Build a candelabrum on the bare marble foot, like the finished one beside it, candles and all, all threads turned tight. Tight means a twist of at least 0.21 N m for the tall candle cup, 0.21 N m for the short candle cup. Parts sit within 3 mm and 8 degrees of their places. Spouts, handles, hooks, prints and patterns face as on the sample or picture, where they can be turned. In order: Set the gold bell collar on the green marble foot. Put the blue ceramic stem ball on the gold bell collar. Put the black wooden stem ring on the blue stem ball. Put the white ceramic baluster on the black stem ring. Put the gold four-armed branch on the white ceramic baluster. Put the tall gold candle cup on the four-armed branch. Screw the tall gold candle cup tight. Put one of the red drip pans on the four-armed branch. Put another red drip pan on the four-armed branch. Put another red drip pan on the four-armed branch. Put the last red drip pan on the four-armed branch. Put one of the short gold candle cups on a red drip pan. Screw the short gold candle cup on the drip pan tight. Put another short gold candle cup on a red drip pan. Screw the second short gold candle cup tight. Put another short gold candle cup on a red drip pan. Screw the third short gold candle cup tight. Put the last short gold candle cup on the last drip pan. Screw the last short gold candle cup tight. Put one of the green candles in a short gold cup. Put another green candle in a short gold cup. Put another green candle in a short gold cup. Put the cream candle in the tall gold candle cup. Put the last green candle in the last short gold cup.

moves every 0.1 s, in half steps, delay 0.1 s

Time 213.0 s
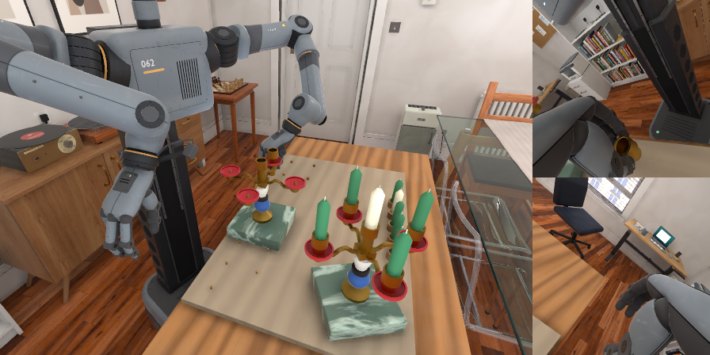C531 R435594351500600500467500405049t516514623i527580625m506580624r487540567e370501355 L497615461500600500594500534020t517473623i525434624m506439623r486457556e520522540

L510406459500492500500t504476492i499516495
L510406459500492500500t504475492i499517495m500508497
L509408460500492500500
L509410457498492501500t503477493
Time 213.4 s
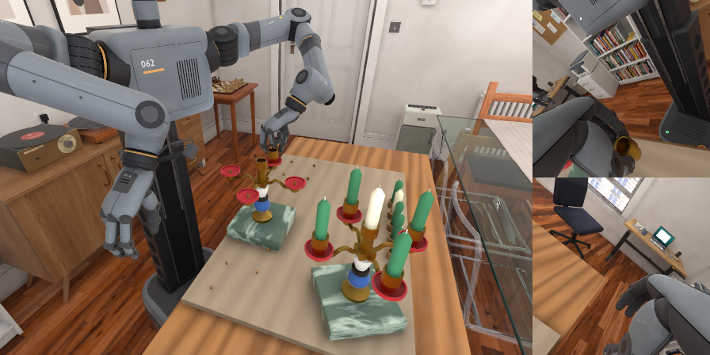C531 R435594351500600500467500405049t516514623i527580625m506580624r487540567e370501355 L499595452501600499592499540019t517473623i525434625m506440623r486457556e520517539

L511412452499492503500t503478493i499516495m500507497e509480473
L513420442501492502500t503481495i499513496m500506498e517482458
L517434428500492500500t503483495i499512496m500505498
L520456416500492500500t503484496i499511497m500504498
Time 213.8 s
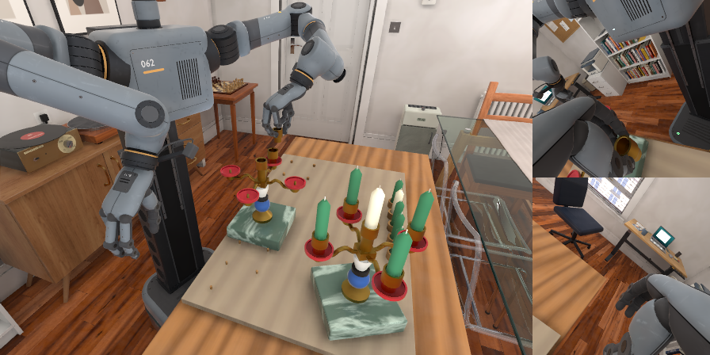C531 R435594351500600500467500405049t516514623i527580625m506580624r487540567e370501355 L502576441500600499589500545019t516473623i525435625m506440623r486457556e522513534

L522482406500492500500t503485496
L524502402499492498500t502486497i499512497m500503499
L524514402499492498500
L523520405497492499500
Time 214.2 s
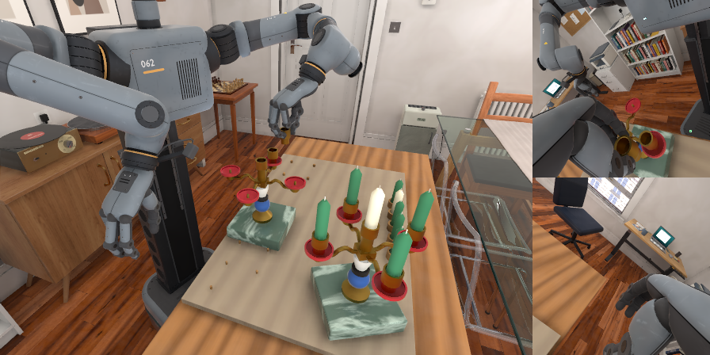C531 R435594351500600500467500405049t516514623i527580625m506580624r487540567e370501355 L507571421500600500586500550020t517473623i525434625m506440623r486457556e528514516

L522526408497492499500
L518530426499494498500t503487497i499510497
L511530452499496498500i499509497m500502499
L506524477t502488497
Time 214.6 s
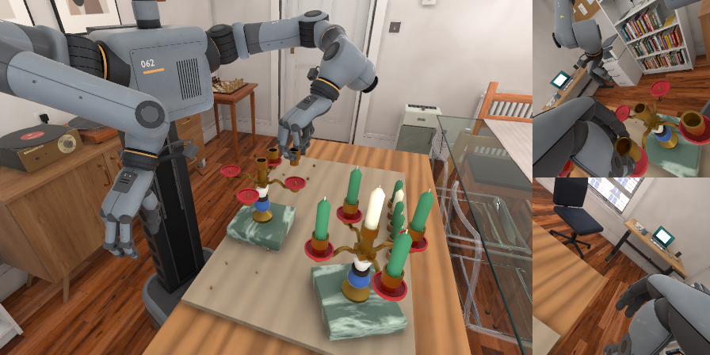C531 R435594351500600500467500406049t516514623i527580625m506580624r487540567e370501355 L511576402500600500584500555020t517474624i525435625m506440623r486457556e530518498

L504512494t502489497i499510497
Lt502488497
Lt502486497i499511497m500503499
Lt502484496i499512496m500504498
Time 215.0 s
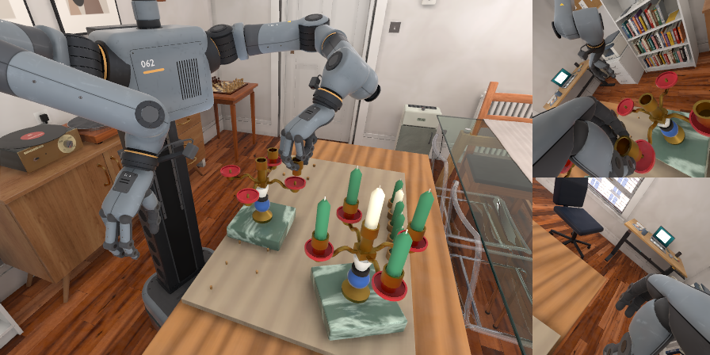C531 R435594351500600500467500405049t516514623i527580625m506580624r487540567e370501355 L512579399501600500583500556020t517474624i525435625m506440623r486457556e530520495

L497506499t502483496
L494518496t502484496
L493520495
hold
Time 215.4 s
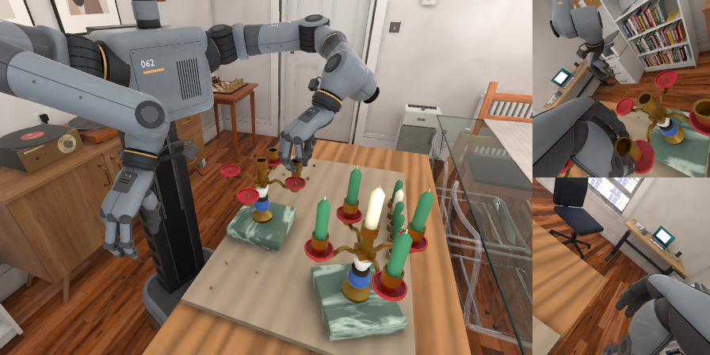C531 R435594351500600500467500405049t516514623i527580625m506580624r487540567e370501355 L512581398501600500583500556020t517474624i525435625m506440623r486457556e530521495

hold
hold
L499502503
L501506502
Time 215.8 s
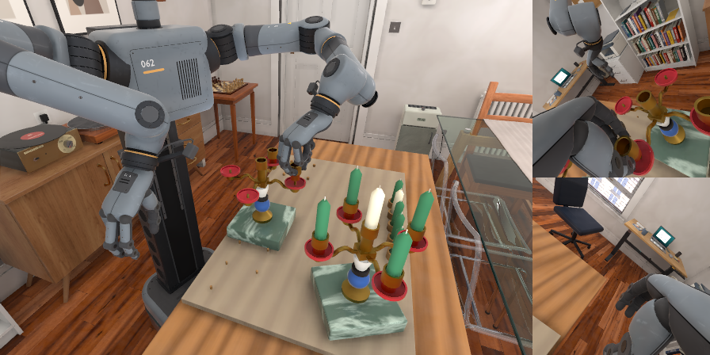C531 R435594351500600500467500405049t516514623i527580625m506580624r487540567e370501355 L511582398501600500583500556020t517474624i525435625m506440623r486457556e530521494

L501508502
L499508498
L498508496
L499508498
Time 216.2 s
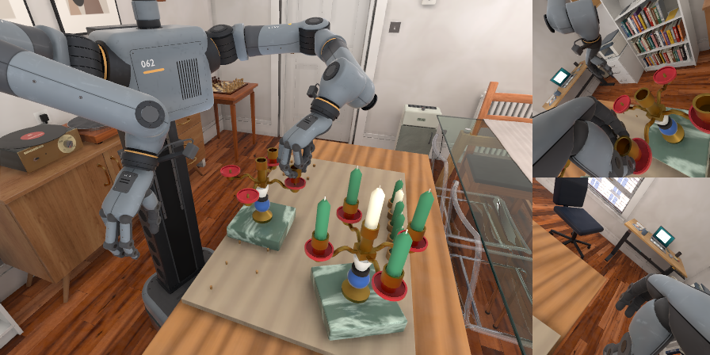C531 R435594351500600500467500405049t516514623i527580625m506580624r487540567e370501355 L511584398501600500583500555020t517474624i525435625m506440623r486457556e530522494

L501508502
L501506502
hold
hold
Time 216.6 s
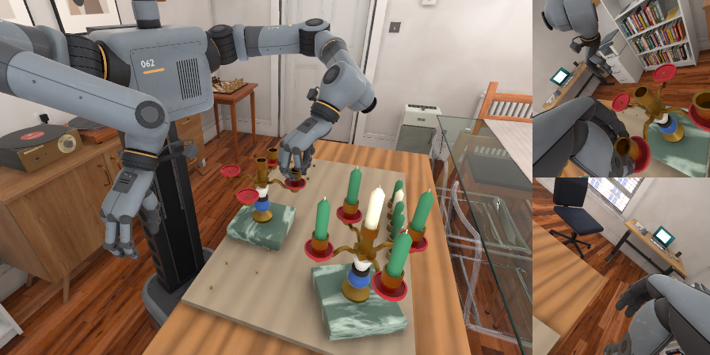C531 R435594351500600500467500405049t516514623i527580625m506580624r487540567e370501355 L511586398501600499583500556020t516474624i525435625m506440623r486457556e530523494

L499502503500514500500t502490498i499507498m500502499e498498487
L499502503500532500500t500498500i500501500m500501500
L499502503500550500500t500499500i500501500m500501500
L499502503502566499500t500499500i500501500m500501500
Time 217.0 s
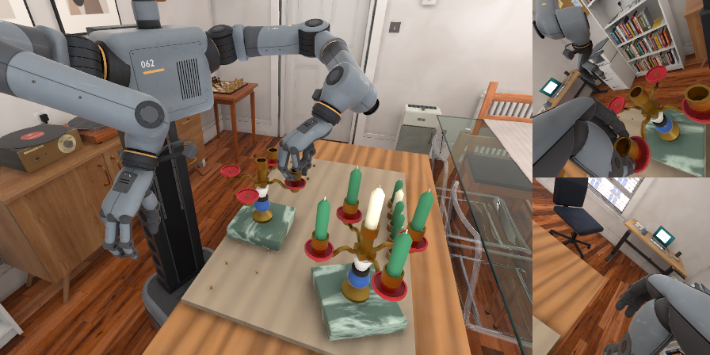C531 R435594351500600500467500406049t516514623i527580625m506580624r487540567e370501355 L511586398500600499591500541021t516475624i525434625m506440623r486457556e530523491

L502502504501586497500t500499500
L502502504501600497500
L504502503502606499500
L505502502504608498500i500503499m500502499
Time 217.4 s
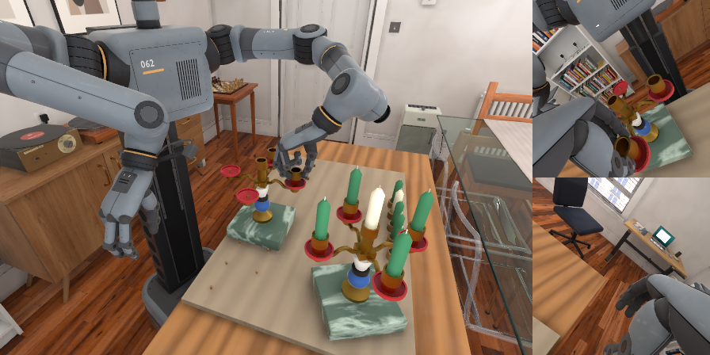C531 R435594351500600500467500406049t516514623i527580625m506580624r487540567e370501355 L511586398500600498597500476022t516475624i525433625m506439623r486457556e526526475

L505502502503608496500t500498499
L505502502501608497500i500504499
L507502501501608497500i500505499e461456455
L508502498500608496500t501497499i500503499m500499500r500503510e461432464
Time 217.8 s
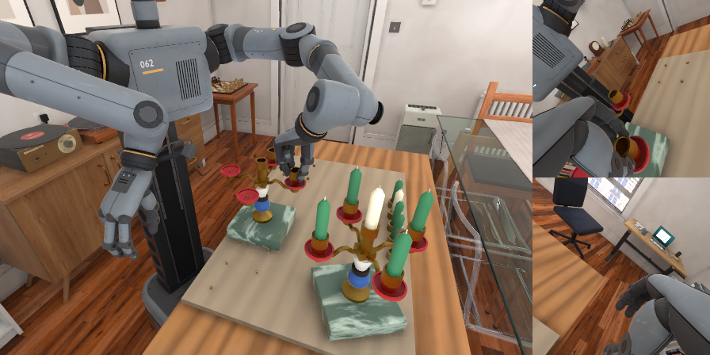C531 R435594351500600500467500406049t516514623i527580625m506580624r487540567e370501355 L511586398498600499548500413022t516474623i525433625m506438623r486457556e516524459

L510502497500606496500t501494499i500504499m500501500e469434480
L509502495499606498500t502490498i500506498m500504499r500501505e482446496
L509502495499608498500t502485497i499509498m500508498r500499498
L509502495499608498500t503484496m500509497r500500497
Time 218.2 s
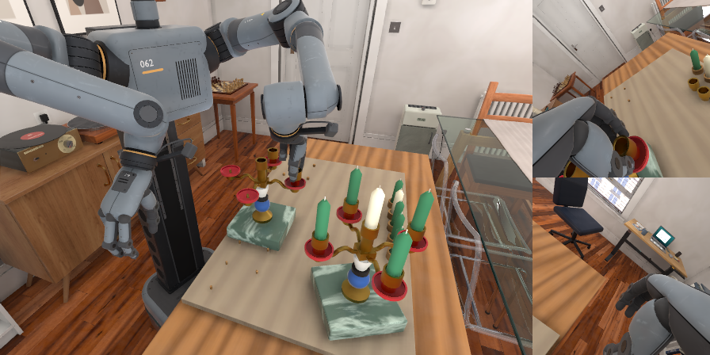C531 R435594351500600500467500405049t516514623i527580625m506580624r487540567e370501355 L511586398498600500471500404022t516472623i525433625m506436624r487459564e510511455

L508502494499608498500t503485496r500500497
L507502492499608498500t504486497i499507498m500506498r500500497
L506502490499608498500t504488497i500506498
L504502491497610499500t504490498i500505499m500505499r500499497
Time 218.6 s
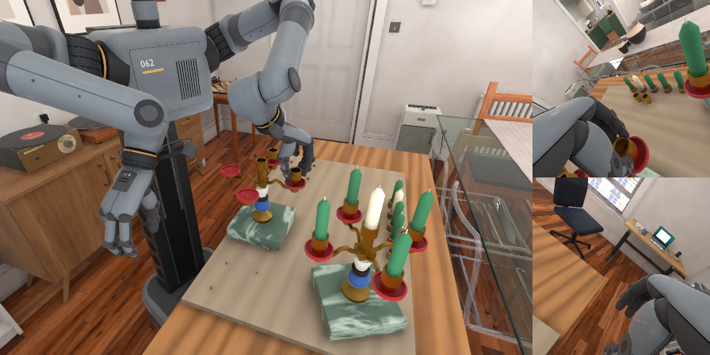C531 R435593351500600500467500405049t516514623i527580625m506580624r487540567e370501355 L511586399499600502410500456021t515473623i525434625m506437624r487459560e511501461

L504502489497610499500t504491498i500504499m500504499
L501502488498610501500m500503499r500499498
R500502496 L499502489498608501500t503491498i500503499
R500502496 L497502490498608501500i500502499r500499499
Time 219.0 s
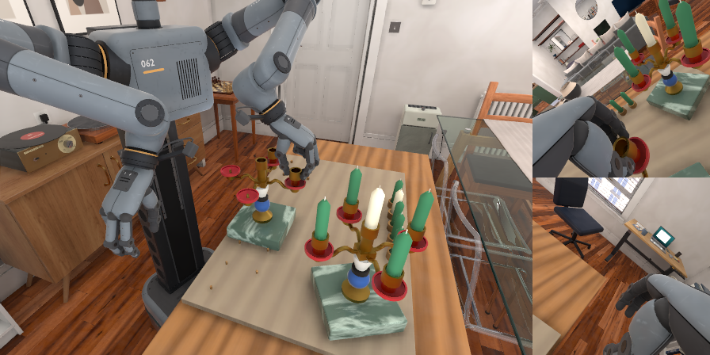C531 R435593351500600500467500405049t516514623i527580625m506580624r487540567e370501355 L512586399500600502406500535022t515475623i525435624m506438624r487458557e517494476

L495500491498602501500
L496500493498594501500t503488498i500502500m500503499
L496500493496568502500t503486497i500504499
L496500493496532502500t503485496m500504498
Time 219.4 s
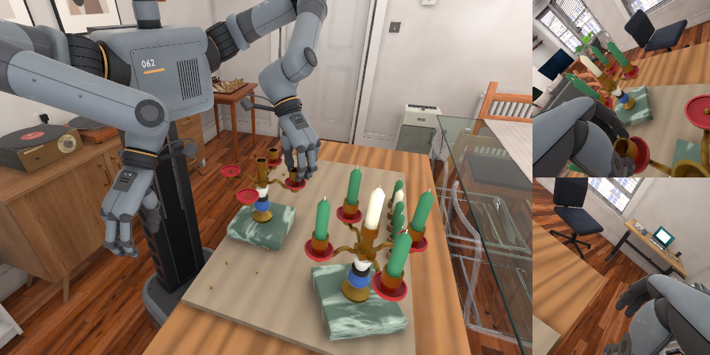C531 R435594351500600500467500405049t516514623i527580625m506580624r487540567e370501355 L512586398502600502453499588022t516475624i525435624m506439624r486457557e523496493

Lt502486497
R501502497 Lt502487497
Lm500503499
hold
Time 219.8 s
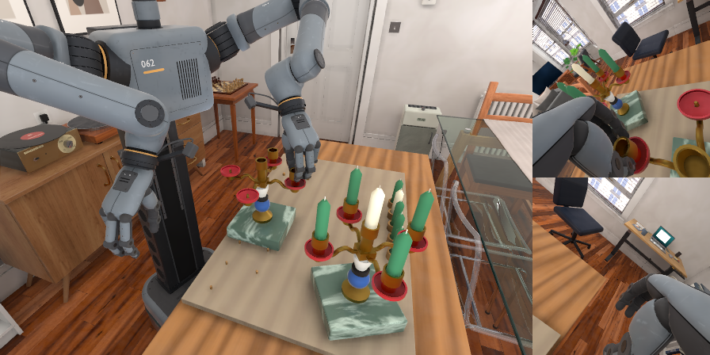C531 R435594351500600500467500405049t516514623i527580625m506580624r487540567e370501355 L512586398502600501460499591021t517475623i525435624m506439623r486457557e524497496

L496500497t501494499i500501500m500501500
L498498501500500500500t500501500i500499500m500500499
L498498501500498500500m500499500
R499500498 L498500501500496500500t500502500i500499500m500499500
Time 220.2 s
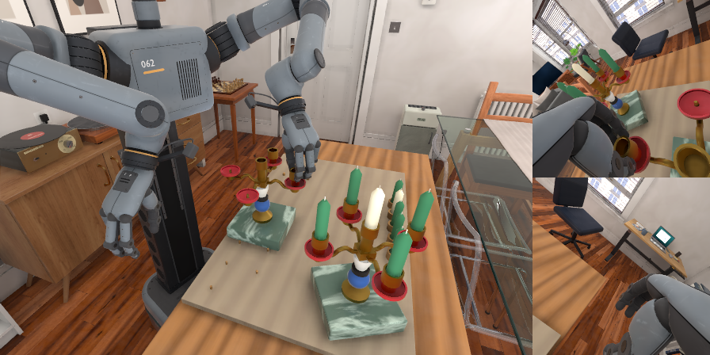C531 R435594351500600500467500406049t516514623i527580625m506580624r487540567e370501355 L512586399502600502460499591023t517476624i525434624m506438623r486457557e524497497

L498498501498486501500t500502500i500498500m500498500
L497498499498468501500t500503500i500496500m500496500e493488477
L497498499498442501500t500503500m500496500
L499500498499414503500t500501500m500494500r500501503e480484434
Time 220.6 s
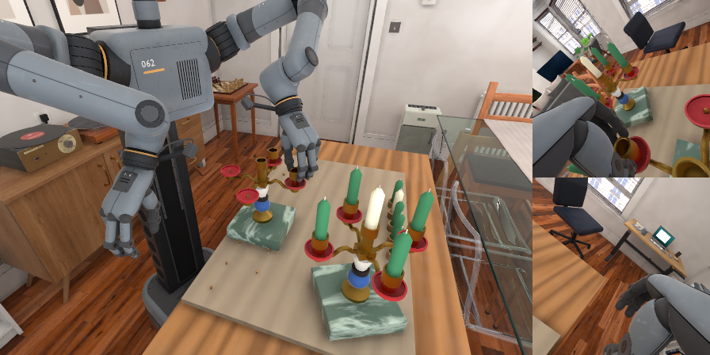C531 R435594351500600500467500406049t516514623i527580625m506580624r487540567e370501355 L512586399501600501444499583029t517478624i526431624m506435623r486457557e523496494

L500498496496400502500i500499500m500495501r500501505
L501498497497396499500t500499500i500499500m500496501r500501505
L500498500498394501500r500501506
L500500500498394501500m500498500r500501505
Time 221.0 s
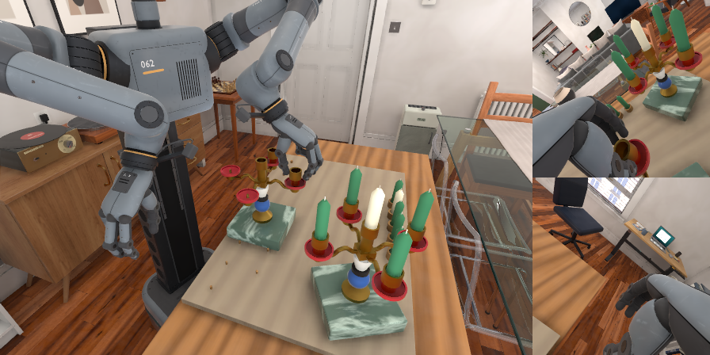C531 R435594351500600500467500406049t516514623i527580625m506580624r487540567e370501355 L512585398500600500403500522033t517479624i526429624m506430624r487458562e518494479

L500500500500394500500m500499500e470524423
L500502500501394502500
L500502500501396502500
L500502500501396502500
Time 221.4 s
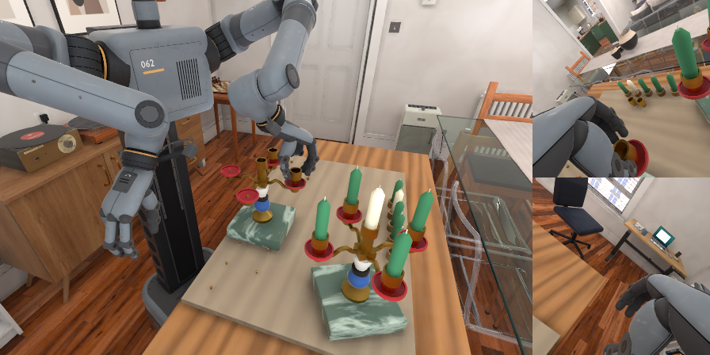C531 R435594351500600500467500405049t516514623i527580625m506580624r487540567e370501355 L512585398500600500416500445033t516479624i526429624m506429624r487459566e513500463

L501500502500396500500
L501500502498396501500r500500501e488530472
L499502503498396501500
L498500501498396501500
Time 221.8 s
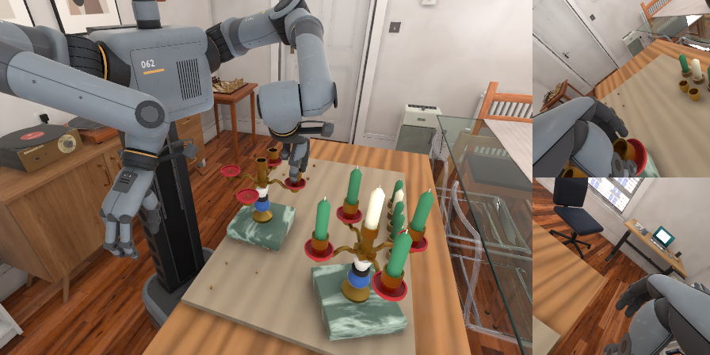C531 R435594351500600500467500405049t516514623i527580625m506580624r487540567e370501355 L512585398500600500481500402033t516479624i526429624m506429624r487459566e510509455

L501502502498396501500
L503500501498396501500
L501500502498396501500
L499500503498396501500e539510550
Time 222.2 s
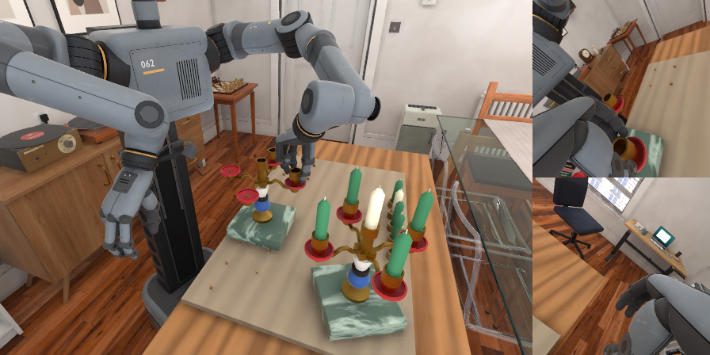C531 R435594351500600500467500405049t516514623i527580625m506580624r487540567e370501355 L512586398500600500557500418033t517478624i526429624m506429624r487459567e514517457

L499500503498396501500
L498500501498396501500
L498500501498396501500
L500500500496396502500
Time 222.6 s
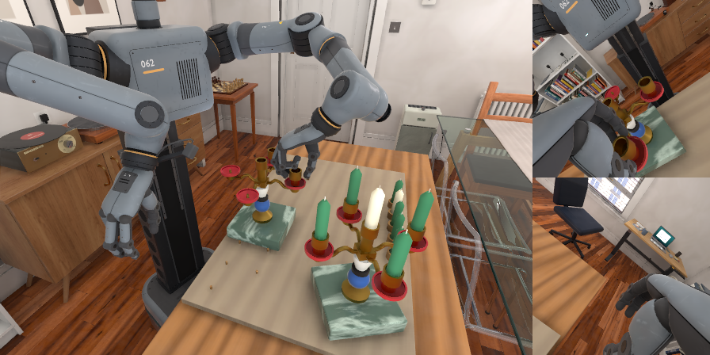C531 R435594351500600500467500405049t516514623i527580625m506580624r487540567e370501355 L512586398501600501598499482033t517478624i526429624m506429624r487459567e523519470

L499498498496396502500
L497498499496396502500
L496498500497396499500
L497498499497396499500
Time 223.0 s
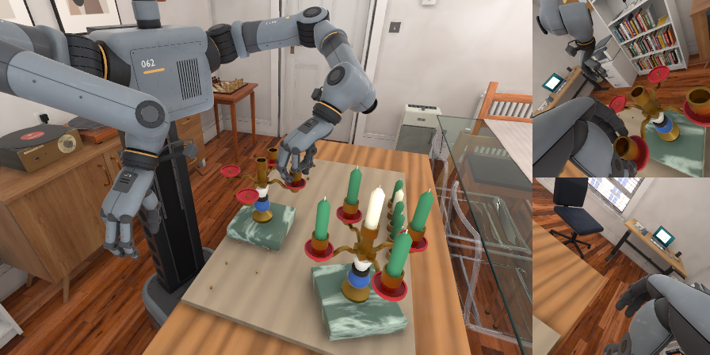C531 R435594351500600500467500405049t516514623i527580625m506580624r487540567e370501355 L512586398500600501582499558033t517478624i526429624m506429624r487459567e529516490

L497498499496400500500e485434546
L495498498496408500500
L495498498498424501500
L497498499498456501500
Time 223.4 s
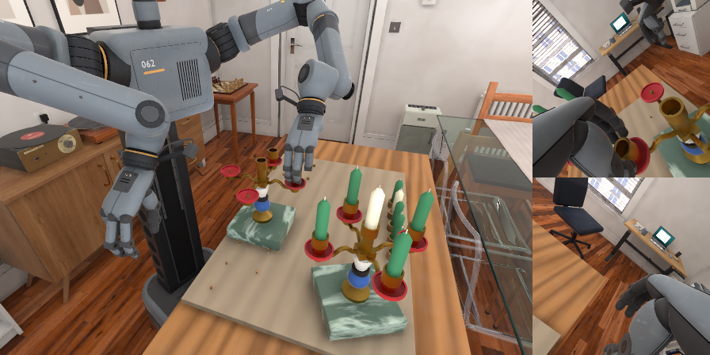C531 R435594351500600500467500405049t516514623i527580625m506580624r487540567e370501355 L511586398500600500523500597033t517478624i526429624m506429624r487459567e526502500

hold
hold
Lt501498500
Lt501499500i500503500m500503500
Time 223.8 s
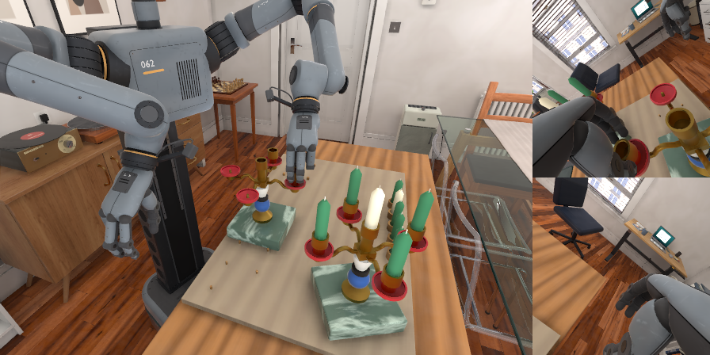C531 R435594351500600500467500405049t516514623i527580625m506580624r487540567e370501355 L511586398500600500510500599034t516479624i526429624m506429624r487459567e522494498

L501500502500502500500i500504500m500504500
L502500504502510499500m500504500
L502502504502526499500i500504500m500504500
L502502504500546500500t500493499i500501500m500501500r500500499
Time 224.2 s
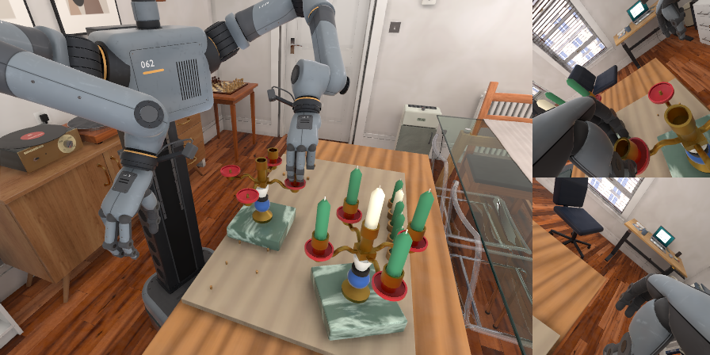C531 R435594351500600500467500405049t516514623i527580625m506580624r487540567e370501355 L511586398501600500516500599029t517478624i525433624m506433624r487459567e523495499

L505502504500574500500t500499500r500501500
L502502504502596499500t500495500m500501500
L501502502502604499500t500499500
L499500503500606500500t501488497i499508498m500506498r500500498
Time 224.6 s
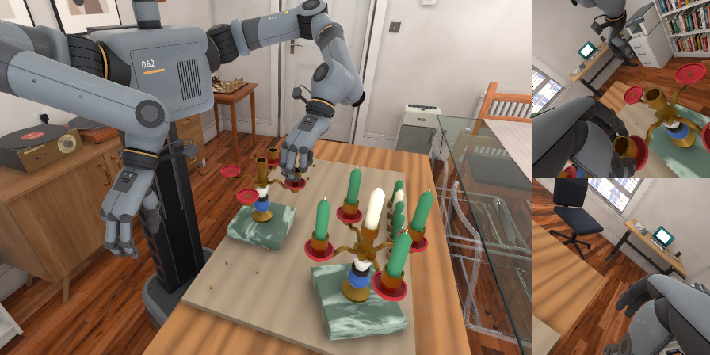C531 R435594351500600500467500405049t516514623i527580625m506580624r487540567e370501355 L512586399501600500569499573026t517475623i526431625m506433624r487460567e528511498

L499500503502606499500t502479494i499513497m500510496r500500497e490528415
L500502504502606499500t502475491i499515496m500512495
L501500506502606499500r500500497
L501500506502604499500t503478493i499515496m500512496r500500497
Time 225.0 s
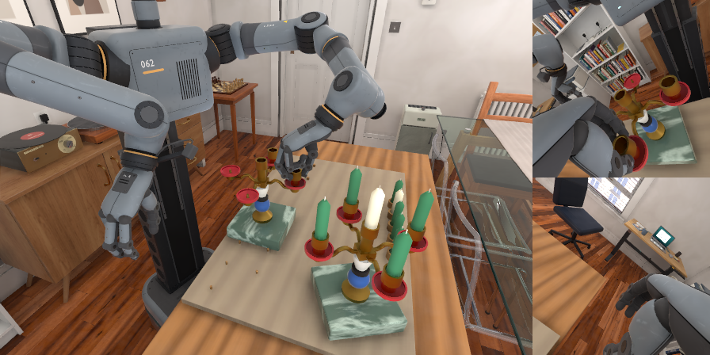C531 R435594351500600500467500406049t516514623i527580625m506580624r487540567e370501355 L512586398500600499600500501020t516471623i525432625m506435624r487460564e527518481

L502500508503604496500t504479493i499514496m500511496
L502500508503606496500t504481494i499513497r500500497
L505500509503606496500t505483495i499510497m500508497e457482439
L506500508501604497500t505486496i499509498m500507498r500500497e463472454
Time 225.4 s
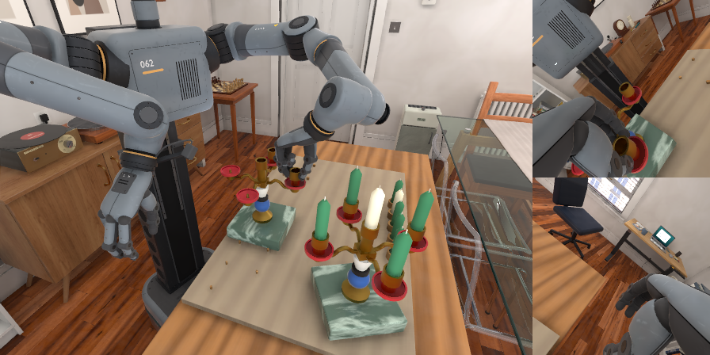C531 R435594350500600500467500406049t516514623i527580625m506580624r487540567e370501355 L511586398499600500571500429020t515472623i525434625m506436624r487460560e519520463

L508500507501604497500t504488497i499507498m500505498r500499498
L508500507501606497500t503489498i499506499m500504499r500499498
L510500506500606496500t503490498
L509500504500604496500i500505499m500503499r500499499
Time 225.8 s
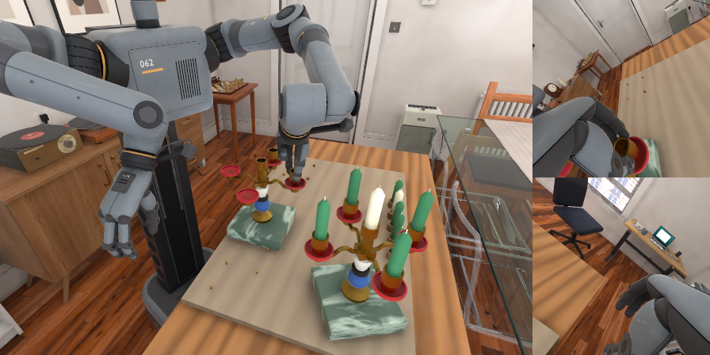C531 R435594351500600500467500406049t516514623i527580625m506580624r487540567e370501355 L511586399499600500499500400022t516473623i525434625m506437624r487459558e512514455

L509500504501604497500t503490498i500504499m500502499
L511500503501606497500t503491498i500503499m500501499r500499499
L510500502499606498500t503491498r500499499e506446538
L508500503499606498500m500501500
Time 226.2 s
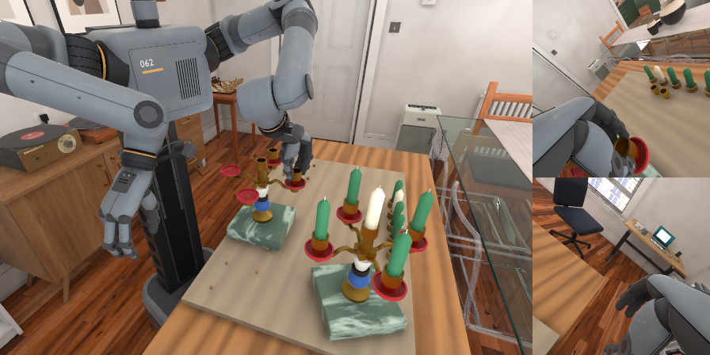C531 R435594351500600500467500405049t516514623i527580625m506580624r487540567e370501355 L511586399499600500428500430023t517475624i525435625m506436624r487458557e511504458

L506502504499604498500t501488497r500499500
L505500504499606498500t500485496i500503499m500503499
L505500504499606498500
L505502504500606500500
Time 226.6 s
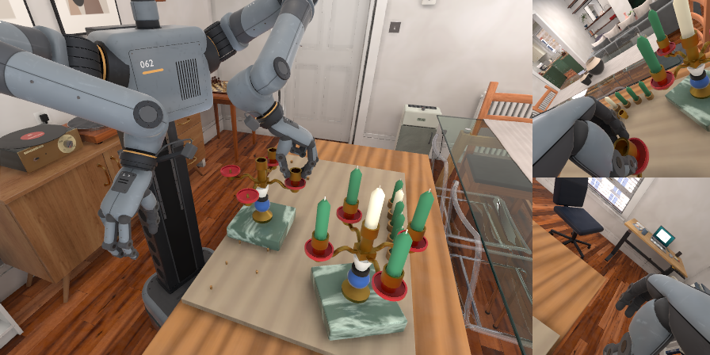C531 R435594351500600500467500405049t516514623i527580625m506580624r487540567e370501355 L512586399500600500400500503022t519474623i525435624m506437624r486457557e514495470

L505500504500606500500t499486497i500504499e528488589
L503500505500604500500t499485496m500504499
L503500505500598500500
L503502505498590501500t498485496e517510572
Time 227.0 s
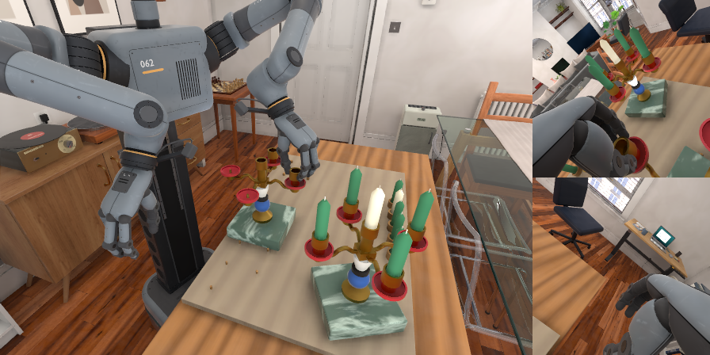C531 R435594351500600500467500405049t516514623i527580625m506580624r487540567e370501355 L511586399500600501431499572021t519473623i525434624m506436624r486457557e520493487

L505500504496558502500t498486496i500506499m500505498
hold
L505500504498504501500t497488497
hold
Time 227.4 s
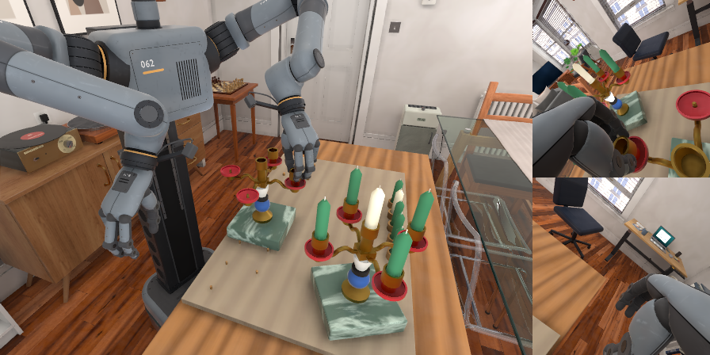C531 R435594351500600500467500405049t516514623i527580625m506580624r487540567e370501355 L511586399501600500459500591021t519472623i525434625m506436624r486457557e523495496

Lt497491498i500505499m500504499
L504500503t500496499i500502499m500502499
L501498502500498500500t501500500i500499500m500499500
Lt501501500i500498500
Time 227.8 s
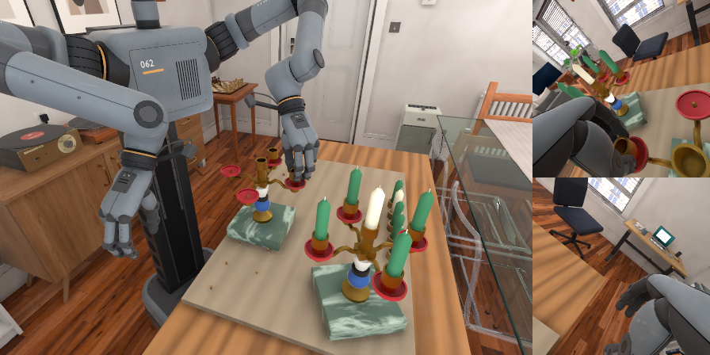C531 R435594351500600500467500406049t516514623i527580625m506580624r487540567e370501355 L511586399501600500460500592022t519473623i525434625m506435624r486457557e523495496

L501500502500494500500t500501500i500498500m500498500
L498500501499480503500t500502500i500498500m500497500
L498498501499460503500t500504500i500496500m500496500e488484472
L497498499498434501500
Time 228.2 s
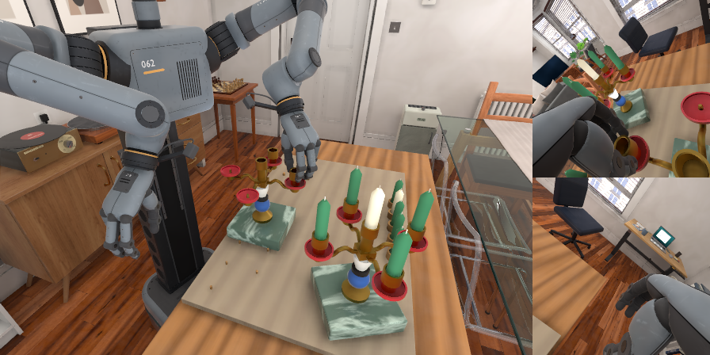C531 R436594351500600500467500405049t516514623i527580625m506580624r487540567e370501355 L512586399500600501449500586027t520475624i526431625m506433625r486457557e522494495

L496500497498410501500t499501500m500497500r500501502
L498500496498398501500t498500500r500501505
R499500498 L501500497500394500500t498500500m500498500r500503507e468500411
L502502499500394500500i500501500r500502507
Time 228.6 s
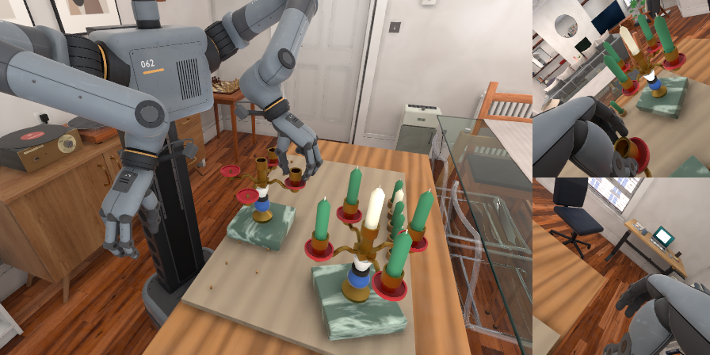C531 R435594351500600500467500405049t516514623i527580625m506580624r487540567e370501355 L512586399500600500406500535033t519477624i526428625m506429625r487458560e518491482

L500500500500394500500t499500500
R501500502 L499500503501394502500
L501502502501396502500
L501502502500396500500
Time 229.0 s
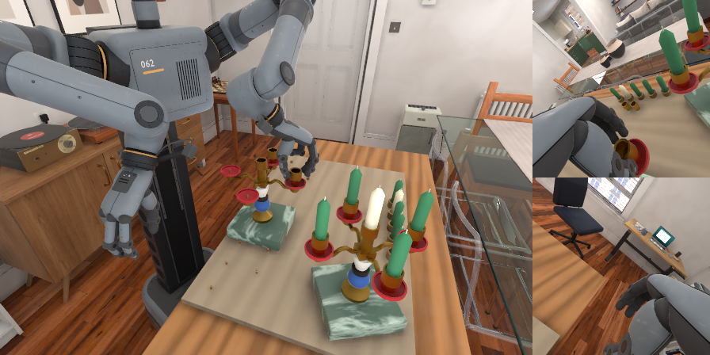C531 R435594351500600500467500406049t516514623i527580625m506580624r487540567e370501355 L512585399500600500410500457033t517478624i526429625m506428625r487460565e512496465

L501502502498396501500
L501500502498396501500e494542471
L501500502498396501500
L501500502500396500500r500500501
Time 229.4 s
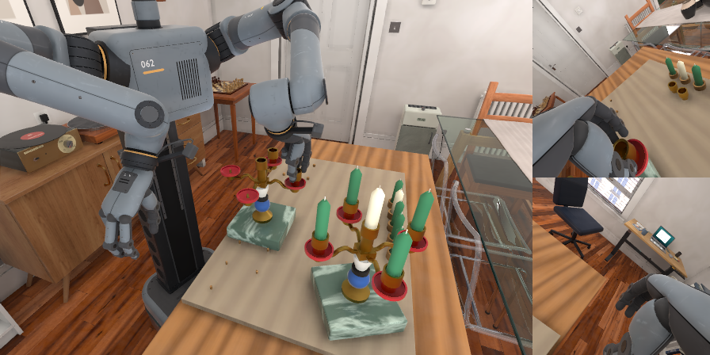C531 R435594351500600500467500405049t516514623i527580625m506580624r487540567e370501355 L512586399500600500467500406033t517478624i526429625m506428625r487460565e510506456

L501502502501396502500
L501502502498396501500
L501502502498396501500
L501500502498396501500
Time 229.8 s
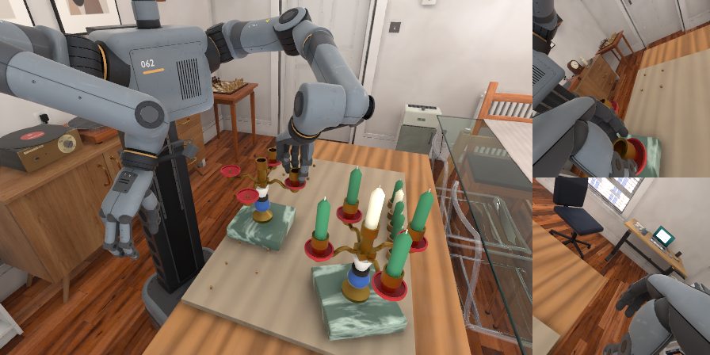C531 R435594351500600500467500405049t516514623i527580625m506580624r487540567e370501355 L512586399500600500545500411033t517478624i526429625m506428625r487460566e513515456

L501500502498396501500e540508556
L499498503498396501500
L498500501498396501500
L498500501498396501500
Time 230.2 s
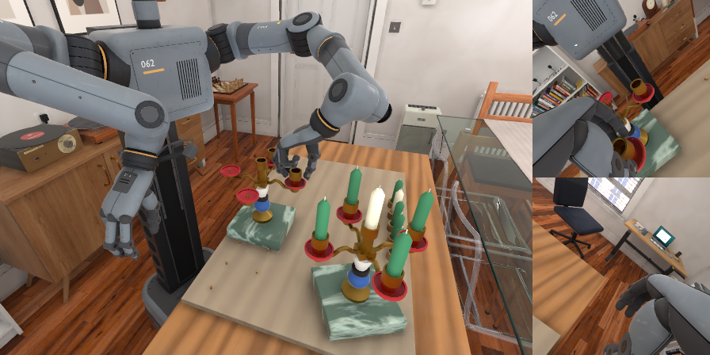C531 R435594351500600500467500405049t516514623i527580625m506580624r487540567e370501355 L512586399500600501595500469033t517478624i526429625m506428625r487460566e521518468

L498500501498396501500
L498498501497396499500e522472596
L497498499497396499500
L497498499496396500500
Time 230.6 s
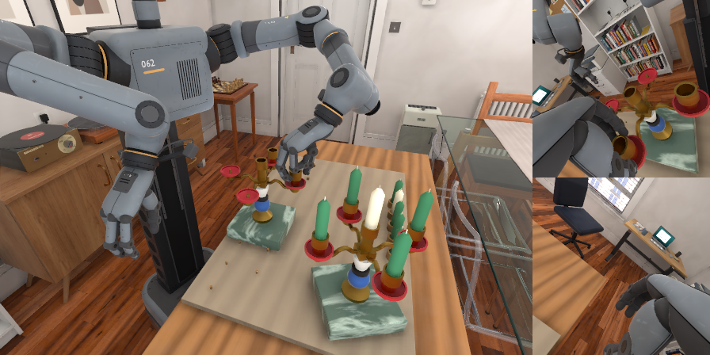C531 R435594351500600500467500405049t516514623i527580625m506580624r487540567e370501355 L512586399500600501589499546033t517478624i526429625m506428625r487460566e528515487

L497500499496396500500
L497498499497400499500
L496498497497408499500e465402502
L496496497497434499500
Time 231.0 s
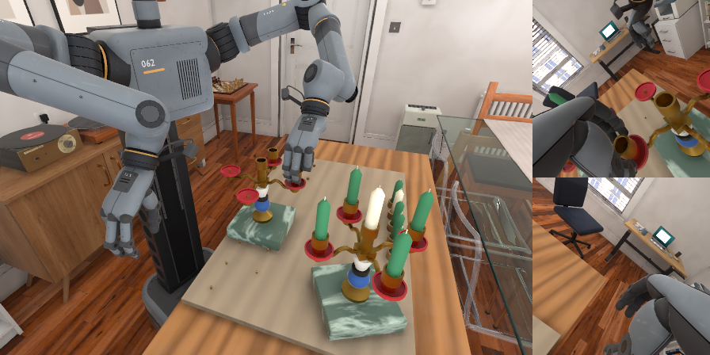C531 R435594351500600500467500405049t516514623i527580625m506580624r487540567e370501355 L512586399500600501531499595033t517478624i526429625m506428625r487460566e527504500

L497496499497470499500
hold
hold
hold
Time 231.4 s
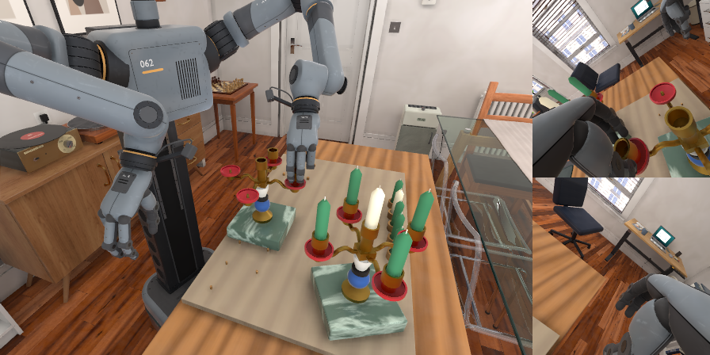C531 R435594351500600500467500406049t516514623i527580625m506580624r487540567e370501355 L511586398500600500510500599033t517478624i526429625m506428625r487460566e522492497

hold
L497500499500502500500t500496500i500504500m500503500
L499502498500508500500t500495500i499506500m500505500
L500502500502522499500t500495500m500505500
